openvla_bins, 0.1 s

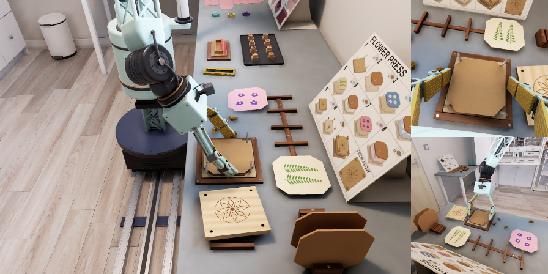R 69 42 920, 59 61 53, -1 66 -75, 146. Base. Camera 674, -4 -75 -65

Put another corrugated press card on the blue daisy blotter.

128 128 128 128 128 128 224 128 128 128
